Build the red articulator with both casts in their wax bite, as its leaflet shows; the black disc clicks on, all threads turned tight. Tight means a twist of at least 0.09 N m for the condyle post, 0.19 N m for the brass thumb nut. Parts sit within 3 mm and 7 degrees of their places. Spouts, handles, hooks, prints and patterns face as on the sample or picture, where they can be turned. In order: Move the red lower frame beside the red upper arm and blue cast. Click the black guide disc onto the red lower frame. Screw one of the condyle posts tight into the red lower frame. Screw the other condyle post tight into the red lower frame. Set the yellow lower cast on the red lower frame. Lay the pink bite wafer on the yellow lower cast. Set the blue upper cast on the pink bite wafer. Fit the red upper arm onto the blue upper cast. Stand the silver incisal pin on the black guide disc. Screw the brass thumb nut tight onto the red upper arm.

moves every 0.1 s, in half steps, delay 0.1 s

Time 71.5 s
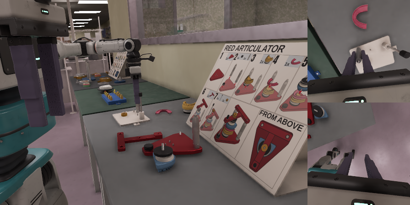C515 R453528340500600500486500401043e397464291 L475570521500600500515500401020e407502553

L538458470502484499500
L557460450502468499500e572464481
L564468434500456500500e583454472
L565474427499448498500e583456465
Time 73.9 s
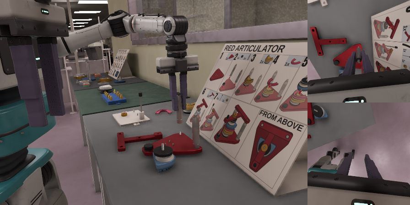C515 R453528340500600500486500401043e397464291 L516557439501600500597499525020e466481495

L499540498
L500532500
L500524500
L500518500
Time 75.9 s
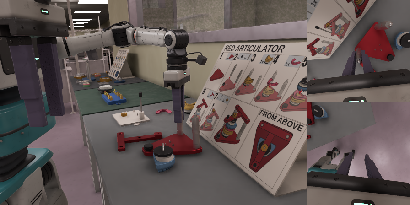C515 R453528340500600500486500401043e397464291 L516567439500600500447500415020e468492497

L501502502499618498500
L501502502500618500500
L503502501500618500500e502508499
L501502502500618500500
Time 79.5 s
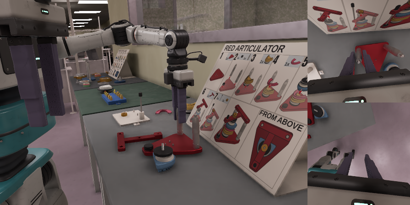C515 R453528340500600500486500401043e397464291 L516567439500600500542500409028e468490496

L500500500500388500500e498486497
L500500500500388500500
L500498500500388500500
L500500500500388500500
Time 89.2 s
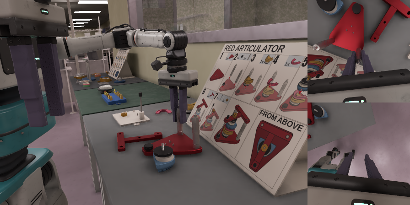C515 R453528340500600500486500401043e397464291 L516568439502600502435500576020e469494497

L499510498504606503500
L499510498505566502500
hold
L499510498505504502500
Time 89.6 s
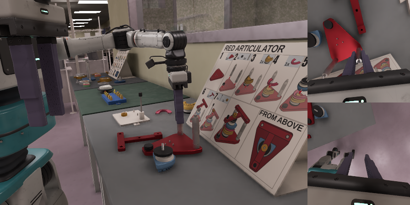C515 R453528340500600500486500401043e397464291 L516568439502600501500499600020e468495497

hold
hold
L499510498505532502500
L499510498506562503500
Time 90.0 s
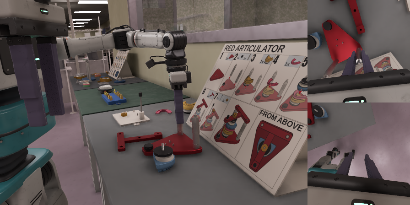C515 R453528340500600500486500401043e397464291 L516568439502600501502499600020e468495497

L499510498506574503500
L499510498506570503500e503500489
L499510498505544502500
L500510500505518502500
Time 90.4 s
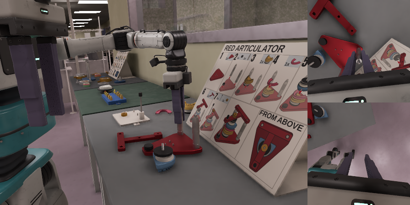C515 R453528340500600500486500401043e397464291 L516568439502600500549499587020e469496497

hold
hold
L498504501503500501500
L498502501499500503511
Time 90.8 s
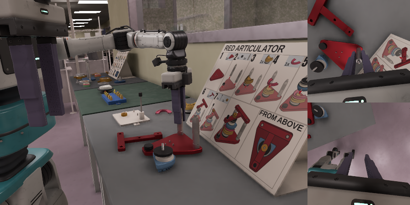C515 R453528340500600500486500401043e397464291 L516568439502600500555499583020e469496497

L500500500
hold
hold
L501496502501500502500
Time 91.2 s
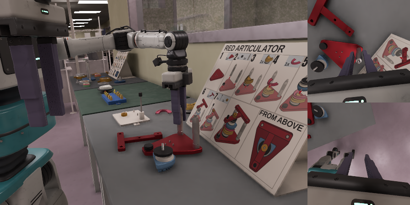C515 R453528340500600500486500401043e397464291 L516568439501600499555500583031e469496498

L498476501
L500452500500500500540
L501424502
L501406506500494500500
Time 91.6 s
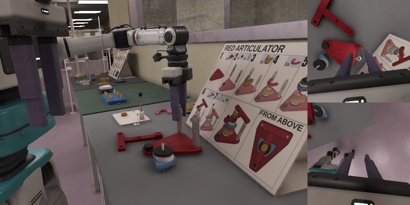C515 R453528340500600500486500401043e397464291 L516563439500600500555500583052e468494497

L505410525500470500500e491454505
L511426549500442500500e486456517
L516450566500422500500
L519472579500412500500
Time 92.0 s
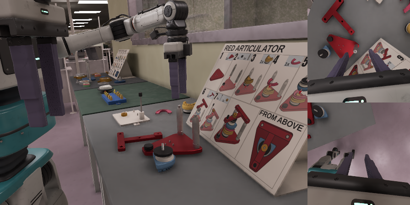C515 R453528340500600500486500401043e397464291 L518544445500600500535500594071e466485499

L519490583501410502500
L519498583501410502500e484498534
L519506583500410500500e484498534
L519510583500408500500e484500532
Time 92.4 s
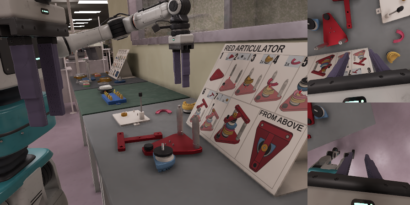C515 R453528340500600500486500401043e397464291 L522540462500600500468500595071e463484507

L519516583500408500500
L520516581502410499500
L520518581502410499500
L520522581500410500500
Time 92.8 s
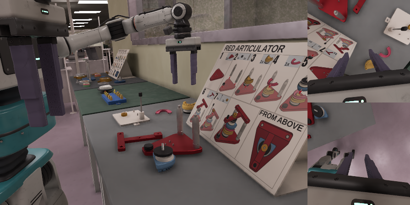C515 R453528340500600500486500401043e397464291 L527543481500600499415500552071e460485514

L518526582500410500500e494510515
L518530577503410501500e497508506
L516538574502410499500e501512506
L516546569500410500500
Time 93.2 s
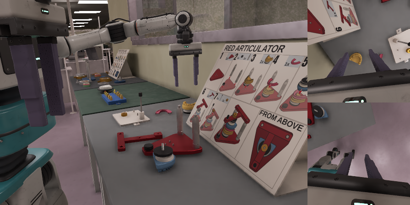C515 R453528340500600500486500401043e397464291 L531548498500600500401500485071e459487517

L515556560500410500500
L513566548502416499500
L508564530502440499500
L503552514500466500500
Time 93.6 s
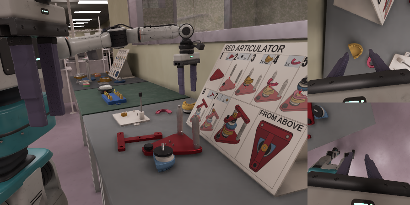C515 R453528340500600500486500401043e397464291 L534561511500600500432500427071e460494517

L502528503500486500500
hold
hold
hold
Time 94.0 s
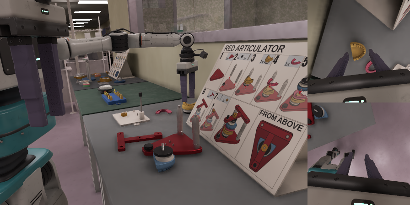C515 R453528340500600500486500401043e397464291 L535568513500600500445499417071e460497517

hold
L500514500
L500526500
L500536500
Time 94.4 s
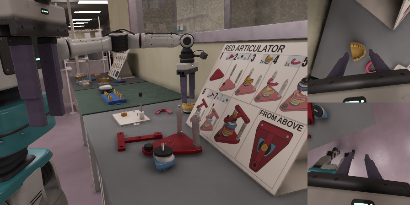C515 R453528340500600500486500401043e397464291 L535570513500600500444500417071e460498517

L501538502
L500534500e501508497
L500524500
L500512500
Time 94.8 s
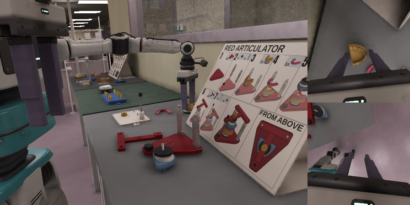C515 R453528340500600500486500401043e397464291 L535577513500600500444500417071e461501516

hold
hold
L500500500502500499483
hold
hold
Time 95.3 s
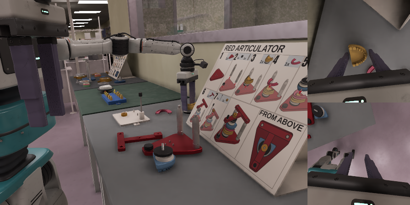C515 R453528340500600500486500401043e397464291 L535578513500600500444500417071e461501517

hold
hold
hold
L499480494
L493462483
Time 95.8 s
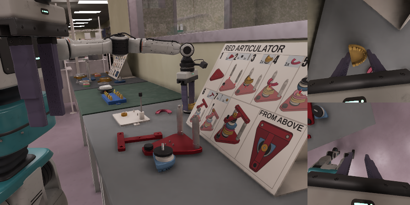C515 R453528340500600500486500401043e397464291 L535578513500600500444501417057e460501517

L480456456500506500500
L467460429498512501500
L457468419498516501500
L449476416498518501500e479480523
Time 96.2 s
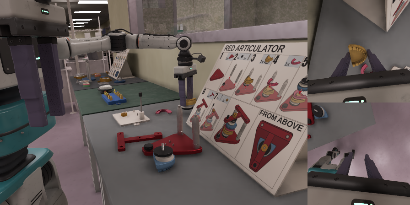C515 R453528340500600500486500401043e397464291 L531570504500600501441501420057e458496521

L442482416498520501500e485476515
L438486418498520501500
L437488416499520503500
L440488417499520503500
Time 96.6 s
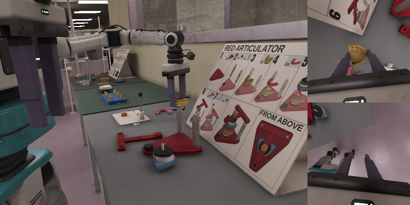C515 R453528340500600500486500401043e397464291 L518566486501600500430501429057e454492525

L441490414498520501500
L444488412498520501500
L452488410500520500500e520484470
L460488408501520502500e526482460
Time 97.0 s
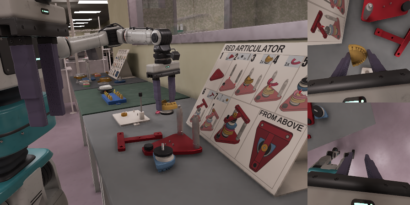C515 R453528340500600500486500401043e397464291 L505563468501600500420501441057e455490524

L471490402499520503500e532488450
L482492398498520501500e537492436
L498496398500520500500e539496426
L511498400500520500500e537498418
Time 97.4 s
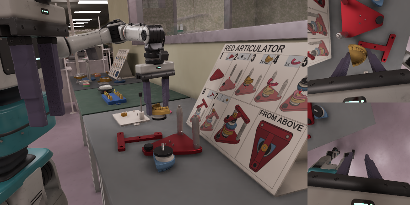C515 R453528340500600500486500401043e397464291 L498561447500600500411500454057e462487512

L523506405497518499500e533504415
L530512414497516499500e526508419
L527520437499512498500
L520524462
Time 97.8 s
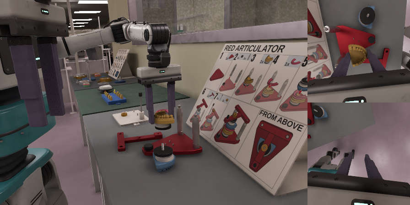C515 R453528340500600500486500401043e397464291 L501563426499600500406499467057e469488493

L512516484
hold
hold
hold
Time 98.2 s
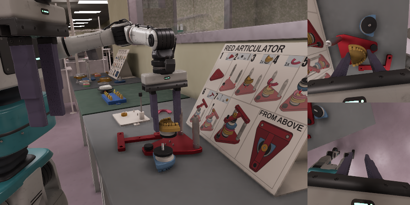C515 R453528340500600500486500401043e397464291 L504566420500600500405500469057e470490487

hold
L500512500
L500526500
L500532500
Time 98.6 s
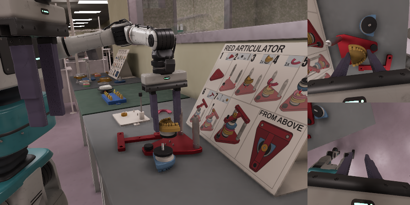C515 R453528340500600500486500401043e397464291 L504567420500600500405500469057e470491487

L500528500
L500522500
L500516500500500500512
L500508500
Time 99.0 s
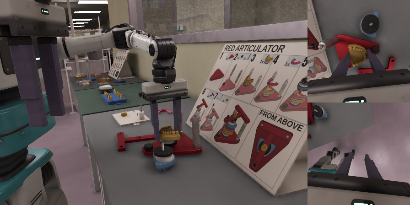C515 R453528340500600500486500401043e397464291 L504573420500600500405500469057e471494487

hold
hold
hold
hold
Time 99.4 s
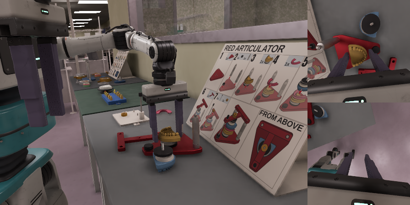C515 R453528340500600500486500401043e397464291 L504574420500600500405500469069e471495487

L500478500
L501454502500500500521
L501430506500502500500
L500416512e491456509
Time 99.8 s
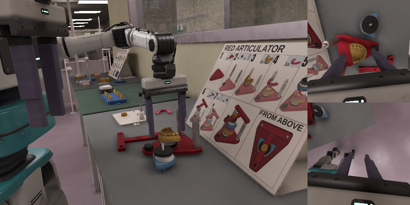C515 R453528340500600500486500401043e397464291 L504568421500600500405500469090e470493487

L500412530500504500500e486450524
L499418551500508500500
L498438574501510502500
L499462590501510502500
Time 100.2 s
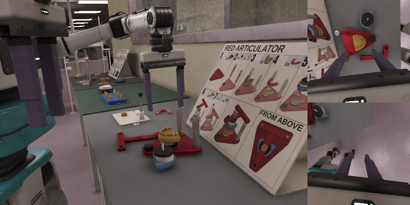C515 R453528340500600500486500401043e397464291 L504549429501600500404501473090e467483493

L500484598501510502500
L499500601500510500500e466504579
L499512601500510500500e462508576
L499520601501510502500e463516569
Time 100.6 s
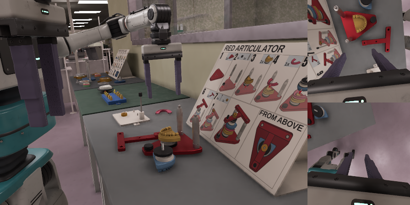C515 R453528340500600500486500401043e397464291 L505547451501600500402500481090e461483510

L500528598501508502500e465522561
L499530597500508500500e461522558
L499532597502510499500e459522555
L499534597503510501500e460520547
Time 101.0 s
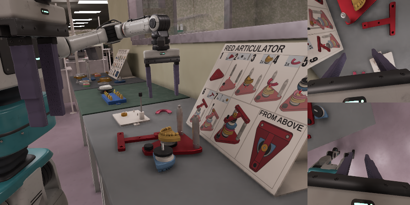C515 R453528340500600500486500401043e397464291 L505552473500600499401500488090e453487525

L499536597501510502500
L501536596500510500500
L501538596500508500500
L499542592502508499500
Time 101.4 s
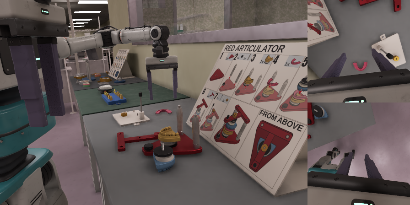C515 R453528340500600500486500401043e397464291 L505561494500600499400500496090e444492535

L499544588502510499500
L501546580500508500500
L501544559500504500500
L501538534502502499500e490502506
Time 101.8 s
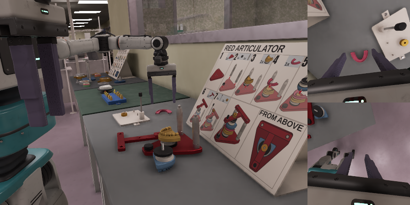C515 R453528340500600500486500401043e397464291 L505570512500600499400500502090e437497541

L499522514e495498503
hold
hold
hold
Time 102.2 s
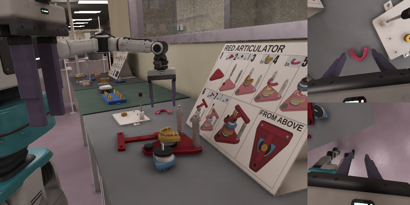C515 R453528340500600500486500401043e397464291 L505574515500600500400500503090e435498542

hold
L500518500
L500536500
L500540500
L500534500
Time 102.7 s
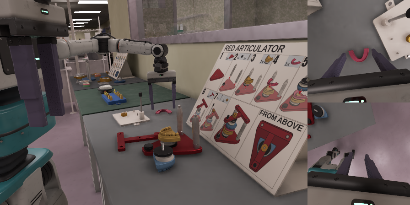C515 R453528340500600500486500401043e397464291 L505578515500600500400500502090e436499542

L500520500
hold
hold
L500498500500500500485
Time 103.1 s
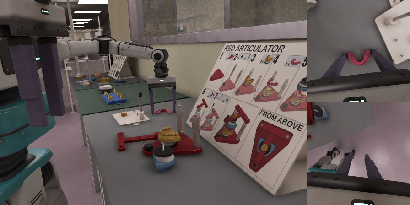C515 R453528340500600500486500401043e397464291 L505583515500600500400500502090e436501542

hold
L500500500
hold
hold
hold
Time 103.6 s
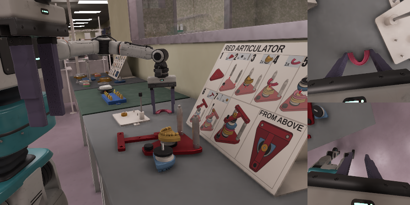C515 R453528340500600500486500401043e397464291 L505583515500600500400500502077e436501542

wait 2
L500484488
L502468474500496500500
L504462445500482500500
L504464420500464500500
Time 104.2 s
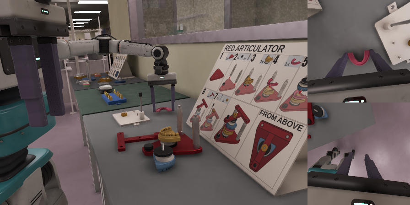C515 R453528340500600500486500401043e397464291 L505579511500600500400500499077e437500541

L505466406500448500500e536482473
L503470402500440500500e542476465
L505472401498436501500
L506472400498434501500
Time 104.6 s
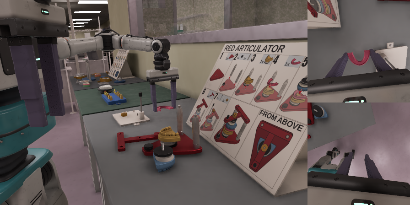C515 R453528340500600500486500401043e397464291 L506571491500600501408501461077e444496535

L505472399498434501500
L504474400500436500500
L504474400500436500500
L505474399498434501500e543478437
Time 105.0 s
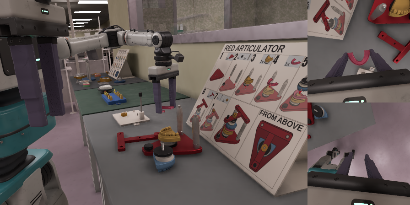C515 R453528340500600500486500401043e397465291 L506565468500600501438500422077e454493525

L506474400498434501500e540474432
L505476401500436500500
L504478400500436500500
L505480399499434498500
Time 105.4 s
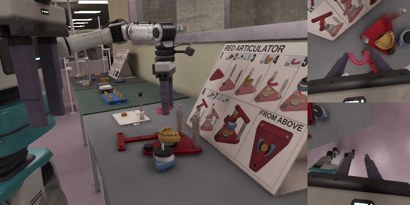C515 R453528340500600500486500401043e397464291 L507560446499600501482500402077e463488509

L505488401499438498500
L503496407499444498500e520490420
L504510429497462499500e513496440
L503520457497480499500
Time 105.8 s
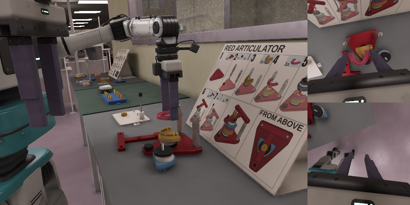C515 R453528340500600500486500401043e397464291 L508558425500600501526501403077e468486491

L502516483
hold
L500500500
hold
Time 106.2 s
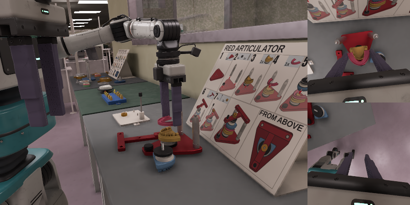C515 R453528340500600500486500401043e397464291 L508560422500600500531500405077e469487486

hold
L500520500
L500536500
L501536502502502499500
L500526500502502499511
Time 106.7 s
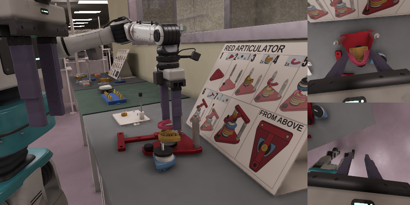C515 R453528340500600500486500401043e397464291 L508564421500600500531500405077e470489486

hold
L500504500
hold
hold
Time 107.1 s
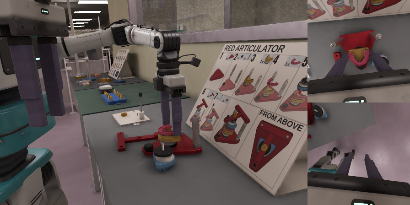C515 R453528340500600500486500401043e397464291 L508568421500600500530500405077e470490486

hold
hold
hold
L499478494500500500484
L496458484500494500500
